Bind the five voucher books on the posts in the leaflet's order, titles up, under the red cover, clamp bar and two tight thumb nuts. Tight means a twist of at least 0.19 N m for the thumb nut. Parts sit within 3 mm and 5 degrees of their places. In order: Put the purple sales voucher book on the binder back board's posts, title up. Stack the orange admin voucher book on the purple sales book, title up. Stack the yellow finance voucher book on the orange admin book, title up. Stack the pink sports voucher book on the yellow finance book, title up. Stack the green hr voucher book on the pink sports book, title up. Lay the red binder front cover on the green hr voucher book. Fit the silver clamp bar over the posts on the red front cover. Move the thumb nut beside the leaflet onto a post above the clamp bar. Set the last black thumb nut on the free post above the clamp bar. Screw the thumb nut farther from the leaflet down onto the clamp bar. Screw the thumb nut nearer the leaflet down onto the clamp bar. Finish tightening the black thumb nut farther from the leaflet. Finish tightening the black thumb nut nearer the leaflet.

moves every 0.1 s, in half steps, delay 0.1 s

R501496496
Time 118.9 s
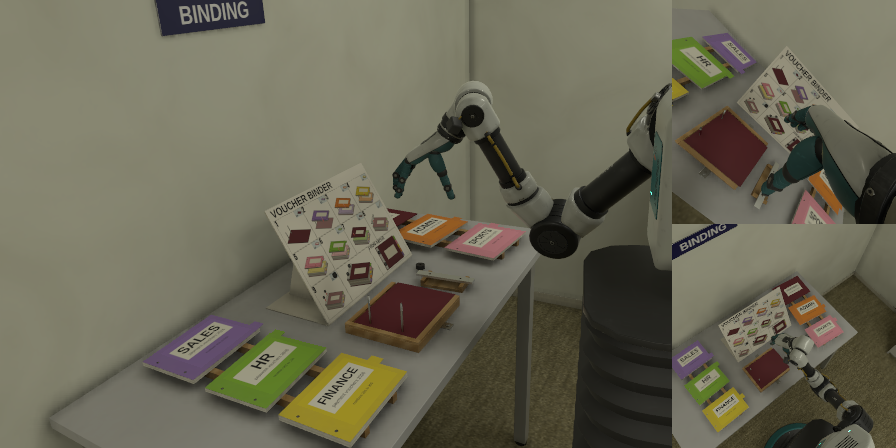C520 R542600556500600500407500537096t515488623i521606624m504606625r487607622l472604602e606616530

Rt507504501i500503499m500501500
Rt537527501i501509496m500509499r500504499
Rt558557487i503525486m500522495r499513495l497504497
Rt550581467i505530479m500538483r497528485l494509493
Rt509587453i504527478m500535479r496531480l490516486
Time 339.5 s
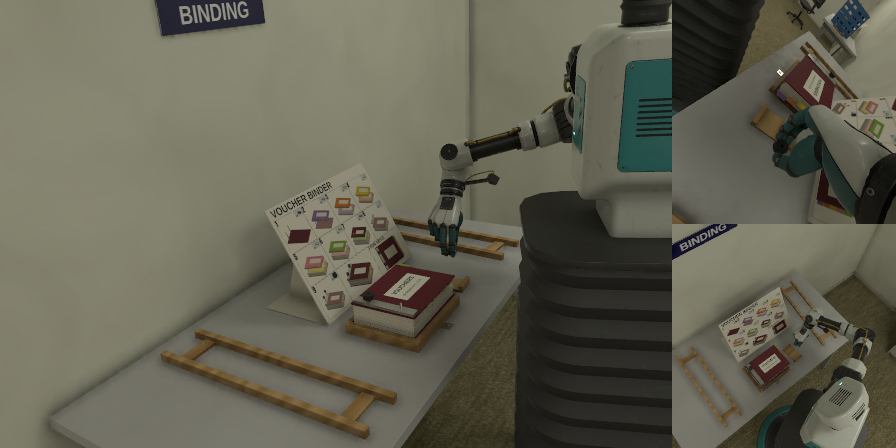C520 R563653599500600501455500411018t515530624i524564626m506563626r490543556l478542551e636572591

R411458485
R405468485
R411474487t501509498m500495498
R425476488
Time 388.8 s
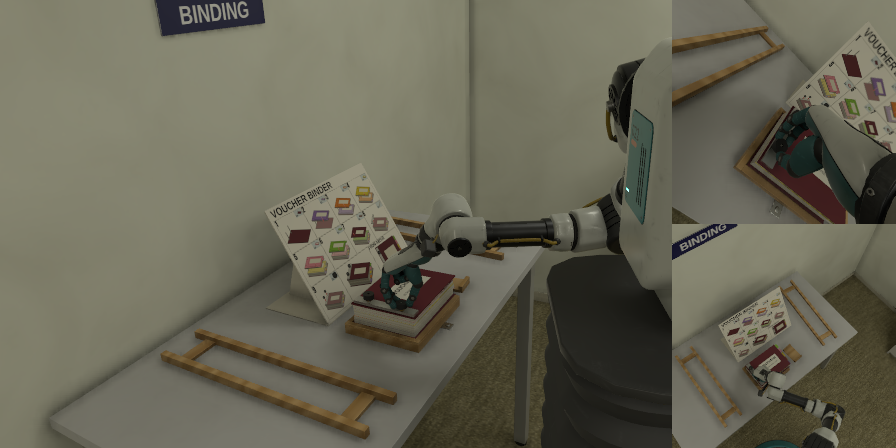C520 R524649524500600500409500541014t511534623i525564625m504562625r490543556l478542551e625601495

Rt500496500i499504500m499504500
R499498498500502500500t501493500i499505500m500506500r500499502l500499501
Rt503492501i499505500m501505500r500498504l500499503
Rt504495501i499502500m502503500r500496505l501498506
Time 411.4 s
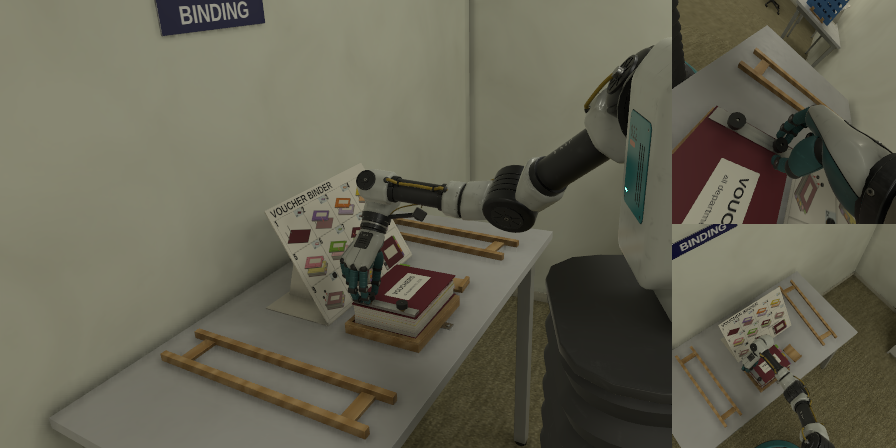C520 R507649536500600500445500416025t515527625i524567626m506567626r490540566l478539560e574588504

R505494497500492500500t501507497i500495498m500497498r500500499l501500499
Rt501516495i499489497m500493497r500500497l501500497
Rt502523492i498486496m500489496
Rt503529488i497482494m499486494r500500497l501500497
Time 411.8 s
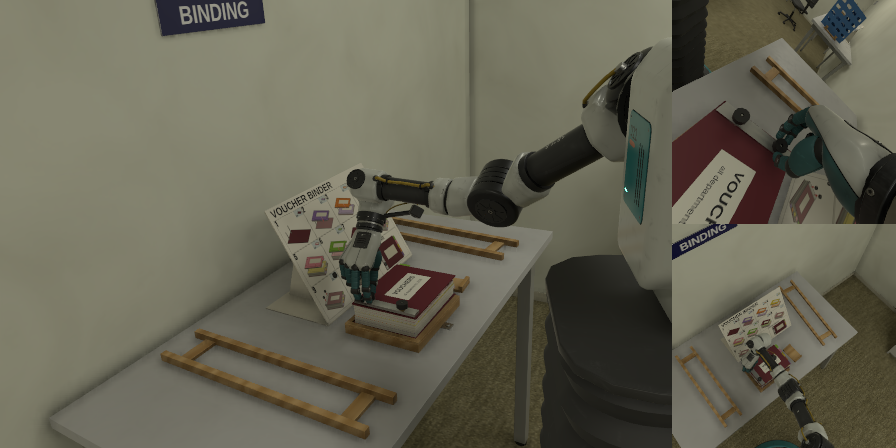C520 R507648536500600500454500411019t515531623i524566625m506564624r490540565l479539559e569585503

R503496497500512498500t504527489m499487495r500500497l501501498
R505496497502528499500t503522492i498485495m500491496l501501498
R505496497502552500500t502514496i499490498m501496499r500500497l500500498
R507498498502572500500t503514496l500500498
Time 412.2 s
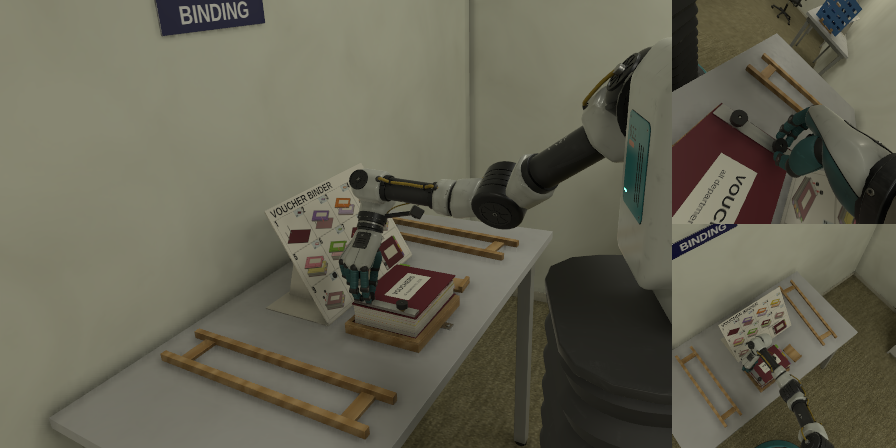C520 R507649536501600500446501416015t514533623i524565625m505561624r490540561l479540555e573587503

R507498498500586500500t503513496r500501497l500500498
R505498497500592500500t504511496i498491497m500496498l500501498
R503498495500590502500t504508498i499493498m500497499r500501498
R503498495501590502500t503505499i499494498m500498499r500501498l500501499
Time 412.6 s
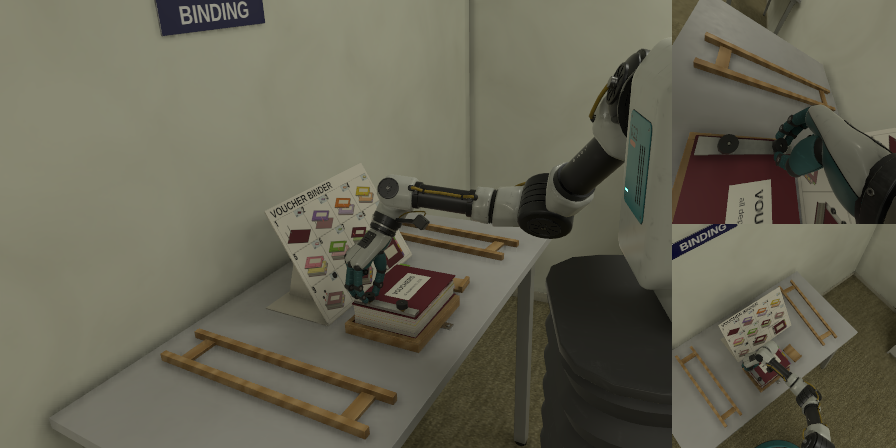C520 R507648536501600500410501457016t514532624i524565626m506563625r490541558l479540552e594595504

R503498495501588502500t504508498i499493498m500497499r500501499l500501499
R501498494502588500500t504509498i498492498r500501499
R501498494500592500500t504510498m500496499r500502499
R501498494500598500500t504510497
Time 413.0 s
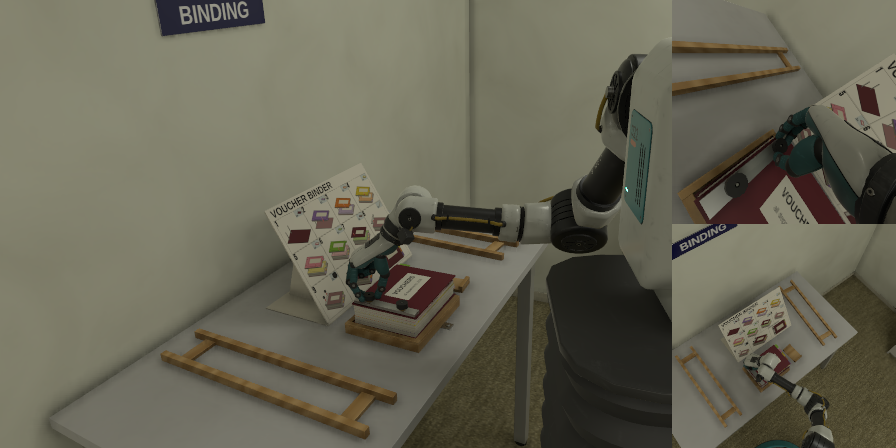C520 R508648535501600500402501518017t514532624i524565626m506563625r490542556l478542551e604601498

R499498496502604500500
R499498496502612499500t503508498m500497499
R499498496502618499500t503508498m500498499
R497498495502618499500
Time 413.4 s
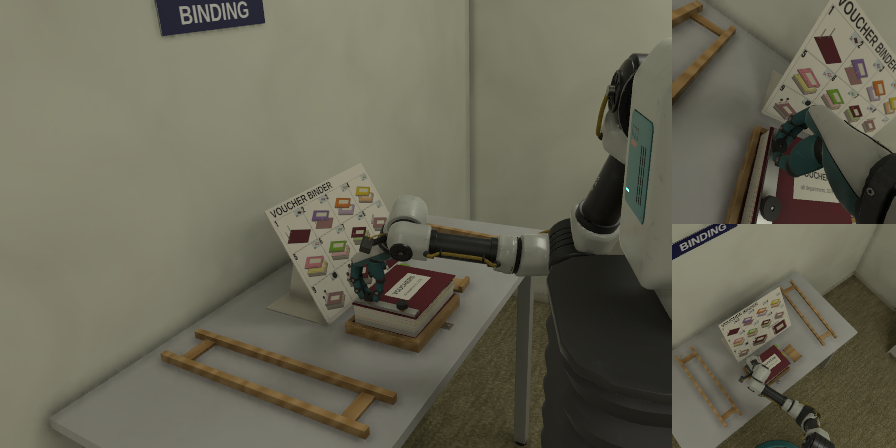C520 R508648535500600499439501579017t515531624i524565626m506562625r490543556l478542551e596610483

R497498495502620499500t502508498i499493498
R497498497502620499500
R497496497502608499500t501504499i499497499m500499500
R499496498500592498500t501500500i500501500m500500501
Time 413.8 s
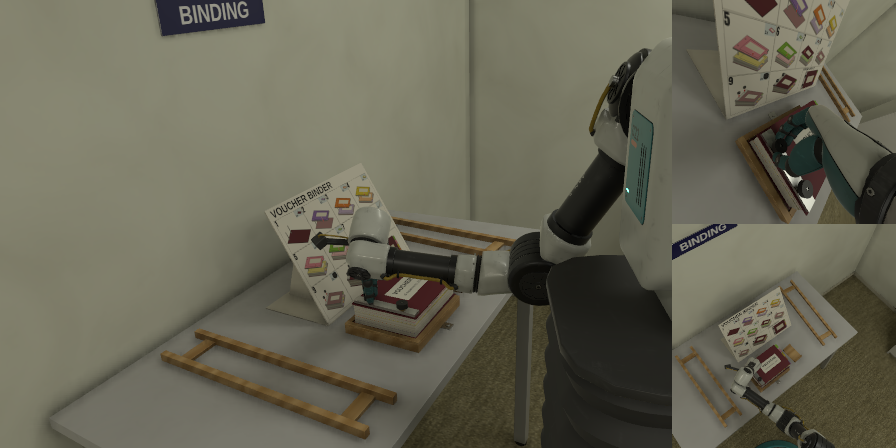C520 R507649535500600500518500598017t514531624i524564626m506562624r490543556l478542551e575608473

R499496498500548498500t501498500i500503500m500502500
R500496498500488498500t501496500i500505500m500504500
R502496499500436500500t501496500i500505500m500505499
R504496499500402500500
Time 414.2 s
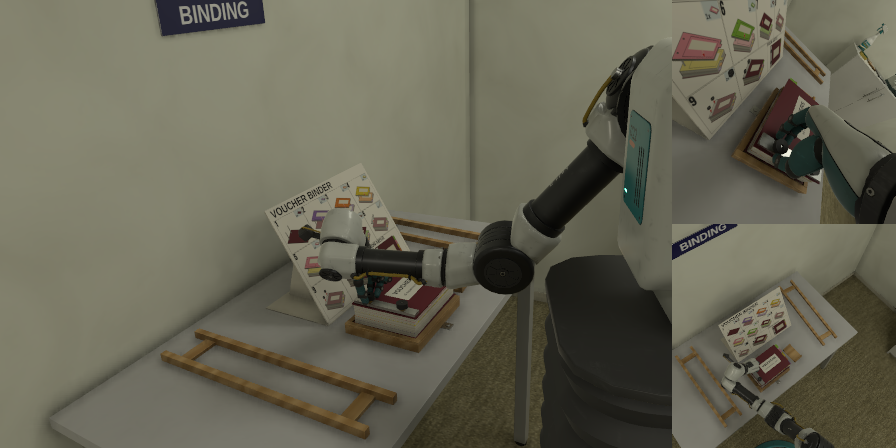C520 R507649535501600500550500587023t515528624i524567626m506565625r490543556l478542551e565603473

R505496497500388500500m500502500r500499502l500499501
R502496499500384500500t500499500r500498506l501498505
R502496499500384500500t500499500i500499500m500501501r500499504l500499504
R502496500500382500500r500497504l500499503
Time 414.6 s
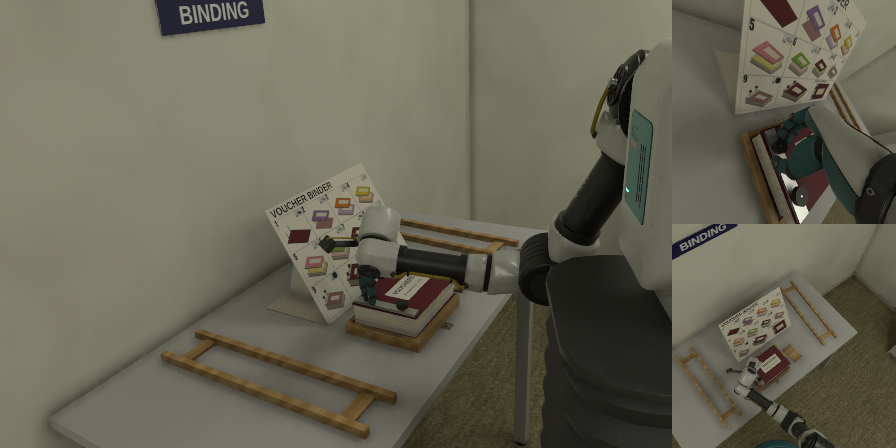C520 R507649535501600500478500598029t515525624i524570626m506569625r490542558l478540553e585611475

R500496500500384502500r500498504l500500502
R500496500498392501500
R500496498498398501500l500500502
R500496500498406501500r500500502
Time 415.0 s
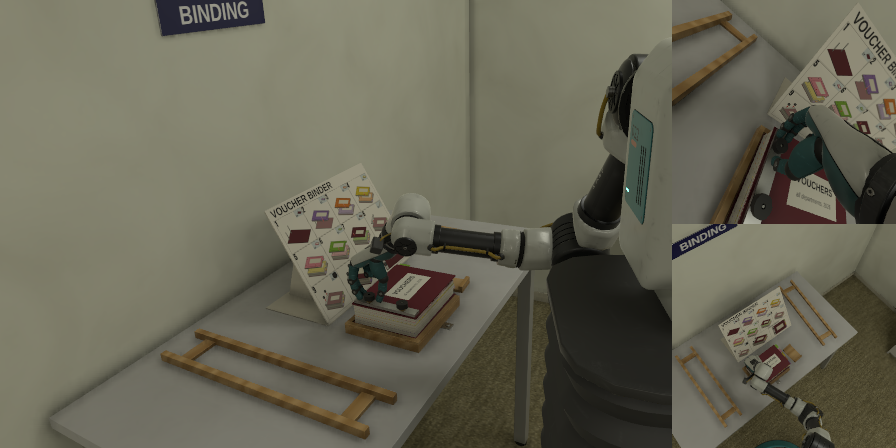C520 R508649535501600501414501551030t515525624i524569626m506569625r490539564l478540556e601607490

R500496500498410501500l500500502
R500494502498412500500r500501502l501499502
R500496502498412500500
R498494501498410500500
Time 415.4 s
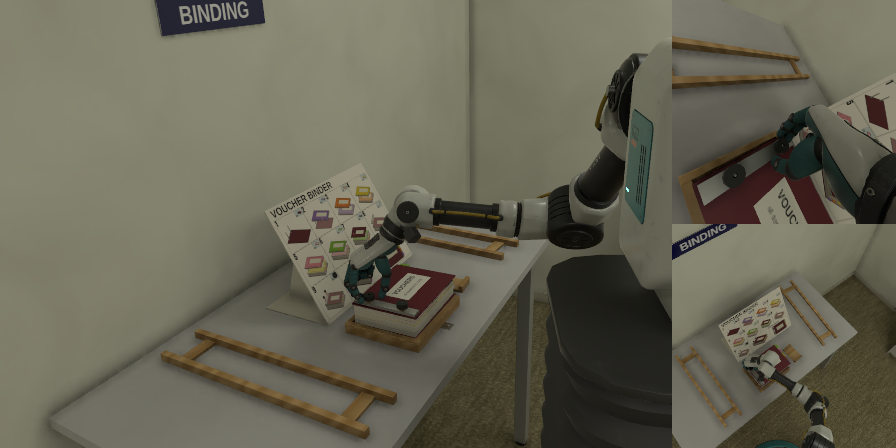C520 R508649535501600501401501488030t515525624i524569626m506569625r490539566l478539559e601598502

R498496500498410500500
R498494500498410500500
R499494498498418500500t500504500i500494500m500495500
R499494496498436500500
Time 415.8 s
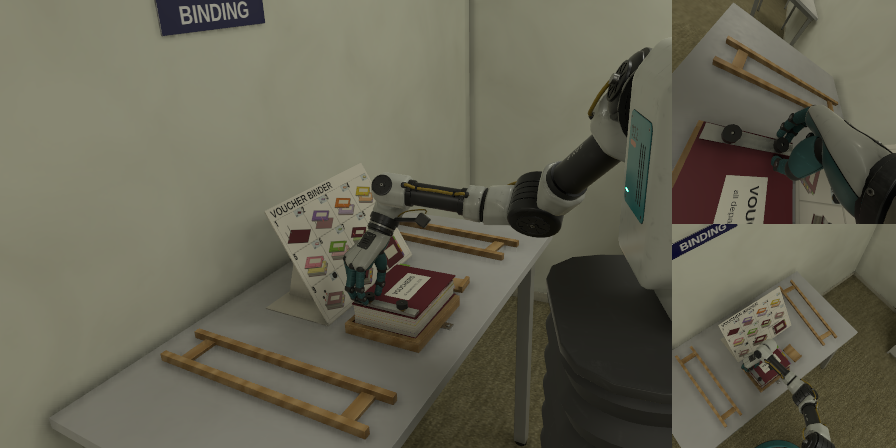C520 R507649536501600501427501431030t515525624i524569626m506569625r490540567l479539560e584592504

R501494494498462500500t500504500i500494500m500495500
R503494497500500498500t500501500i499497499m500499500
R506496499502534499500t501508498i499494498m500496498r500500498l500501499
R506496499502564500500t501512496i499492497m500495497r500500497l501500497
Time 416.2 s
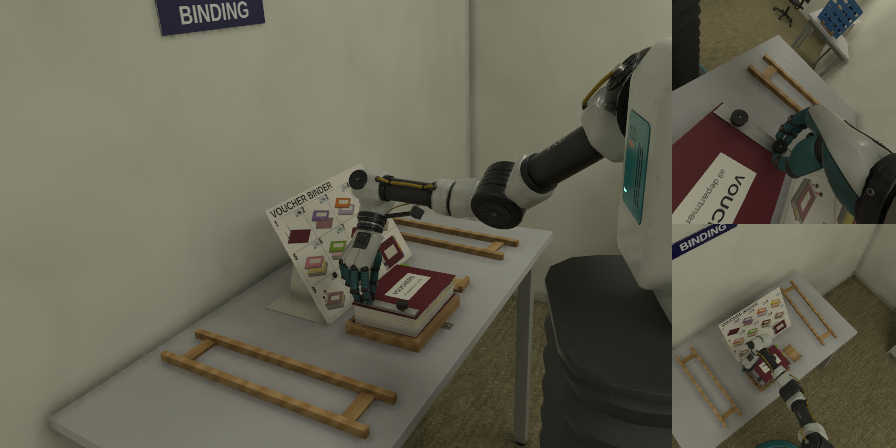C520 R507649535500600500449500414021t515528624i524565626m506564625r490540567l479539560e572587503

R506496499500584500500t501513496i499491497m500494497l501500497
R504496499500592500500t502514496i498490497m500492497r500500497l501500497
R503494497500592502500t503517494i498488496m500490496r500500497
R503494497501590502500t504520492i497486495m499488495l500500498
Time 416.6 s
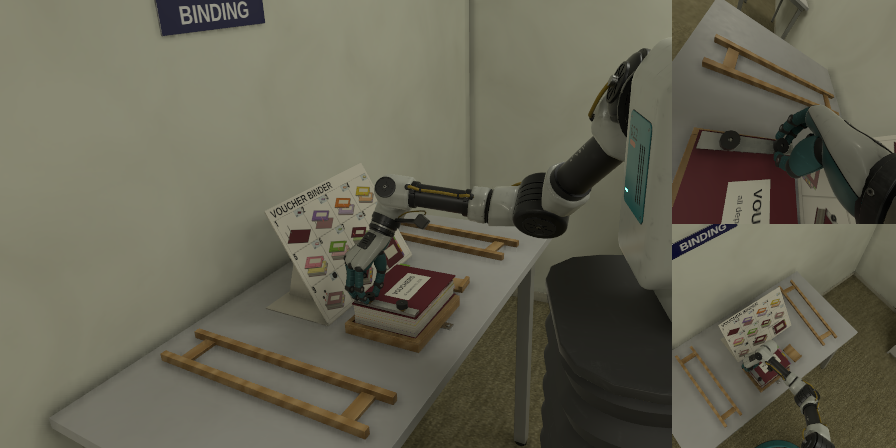C520 R507649535502600500413502451017t514532623i524564625m506564624r491540563l479539556e592594504

R501494496501590502500t504519493r499500497l500500498
R501494496501588502500t504518494i497487496m499489496l500500498
R501494496502590500500t503517494m500491496r500500497l500501498
R501494496502596500500t503516494i498488496r500501497l500501498
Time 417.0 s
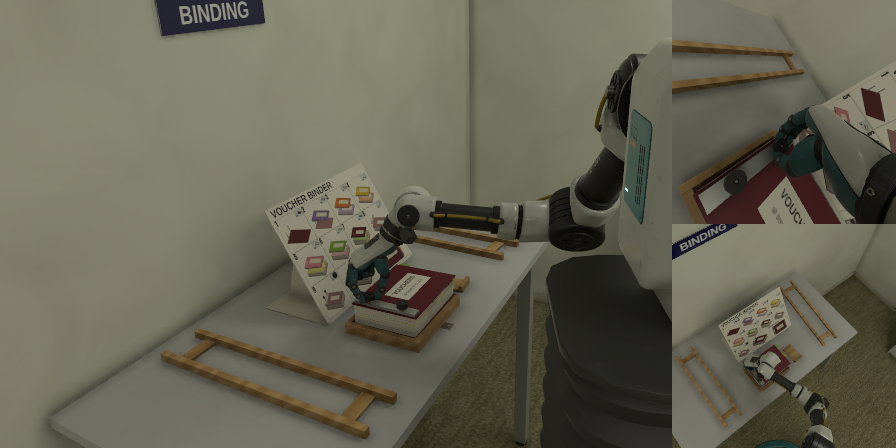C520 R508649535501600500401501512016t515532623i524564625m505563624r490540560l479539554e604601499

R501494496502602500500t502515495m500492497
R499494496502608500500t502514495i499489496m500493497l500501499
R499494498502616499500t502514496i499489497r500501499l500501499
R499494498502620499500
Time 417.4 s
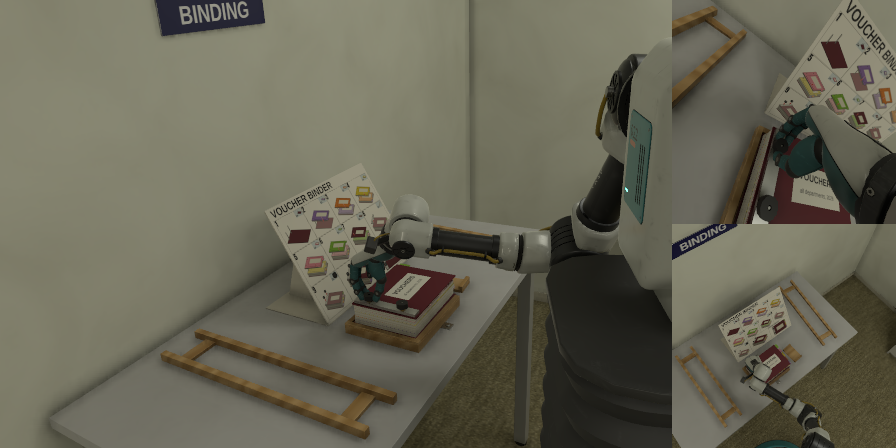C520 R508649535500600499432501574016t515532623i524564625m506563624r490541557l479541552e598609484

R499494498502620499500
R499494498502618499500t502514496i498491497m500494498r499502499
R499494498502614499500t502510497i498494498m500496499r500501500
R499494498502598499500t501503499i500499499m500499499
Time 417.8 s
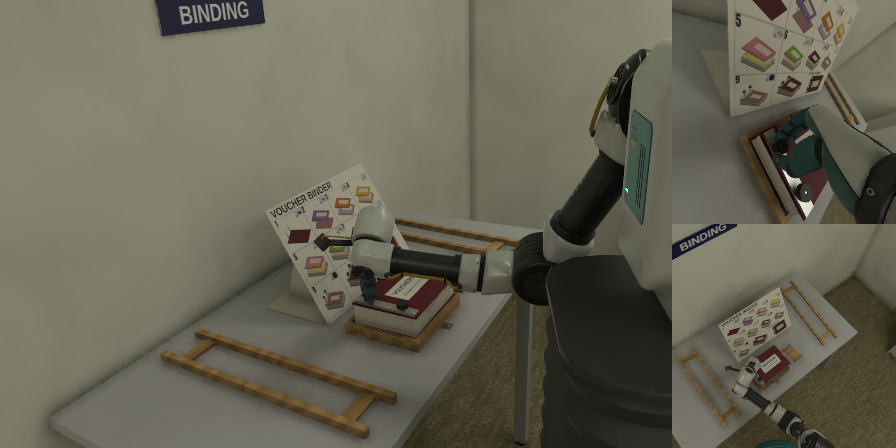C520 R507649535500600499510501599017t514531624i525563625m506562624r490542556l478541551e577609473

R500494498502570499500t501499500i500502500m500501500r500499500
R500494498500512498500t501497500i500504500m500503500r500499500
R503494497500456500500t501496500i500505500m500504500
R505496497500412500500
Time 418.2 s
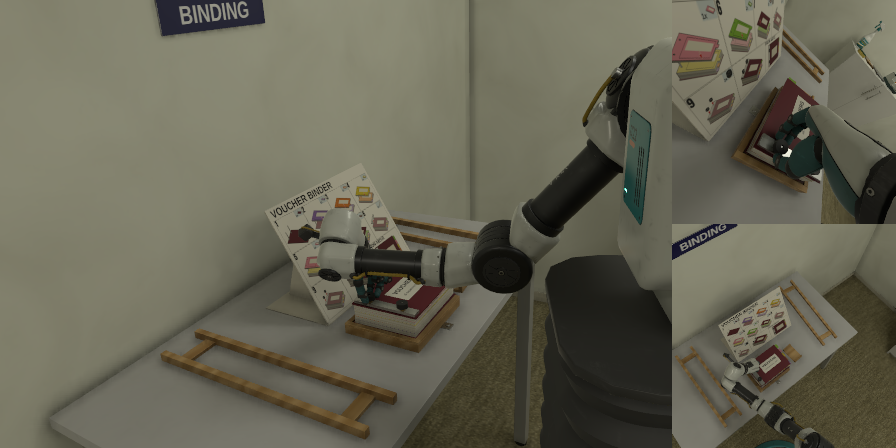C520 R507649535501600500553499585021t514529624i524565625m506565625r490541556l478541551e564603473

R505496497500392500500r500500502l500499501
R504496499500384500500t500499500m500501500r500498503l501498503
R502496499500384500500t500499501m500501501r500499506l500498505
R500498500500380500500t500498501m500502501r500499504
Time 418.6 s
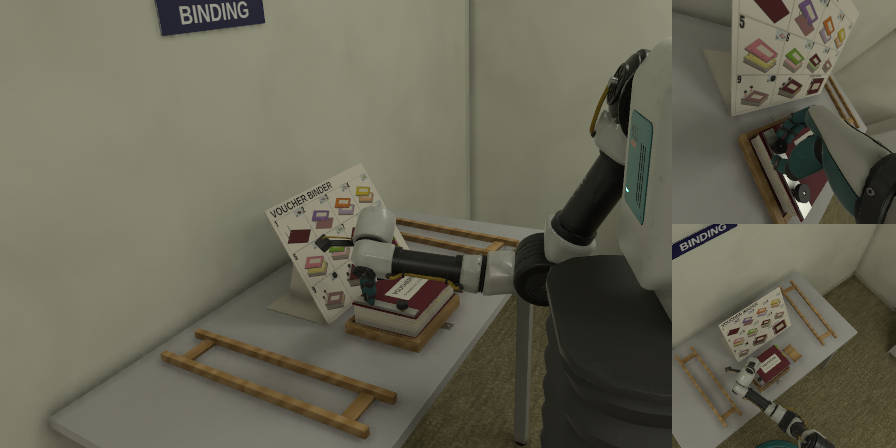C520 R508648535501600500487500599027t515526624i525569625m506568624r490541558l478540552e583611475

R500496500498384501500i499501500r500499503l500500502
R500496500498388501500r500500502l501500502
R500496498498394501500r500500502
R500496498498402501500l500500502
